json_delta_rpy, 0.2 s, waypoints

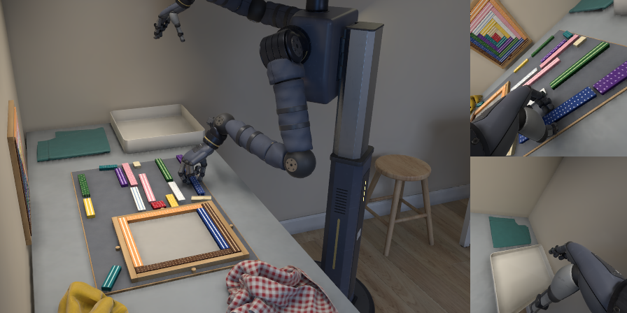R 622 4 430, 0 0 -100, 100 0 0, 96, tips 15 -12 123, 21 106 124, 4 106 125, -13 107 122, -28 104 102. L 345 284 24, 0 0 -100, -68 -73 0, 27, tips 15 -26 124, 24 -68 126, 6 -68 125, -10 -40 66, -22 -39 60. Base. Camera -516 1609 804, 43 -81 -40, -88 -47 1

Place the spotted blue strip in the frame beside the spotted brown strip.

{"right": {"position": {"x": 0.0, "y": 0.1, "z": 0.1}}, "left": {"position": {"x": -0.1, "y": 0.0, "z": -0.1}, "rotation": {"roll": 0.1, "pitch": -0.1, "yaw": 0.0}, "grip": 0.26, "thumb": {"thumb_x": 0.1, "thumb_y": -2.0, "thumb_z": 0.0}, "index": {"index_x": 0.0, "index_y": 2.5, "index_z": 0.0}, "middle": {"middle_x": 0.0, "middle_y": 2.1, "middle_z": 0.0}, "ring": {"ring_x": -0.8, "ring_y": 0.0, "ring_z": 0.3}, "little": {"little_x": 0.2, "little_y": 0.0, "little_z": 0.3}}, "base": {"forward": 0.0, "left": 0.1, "turn_left": 0.0}}
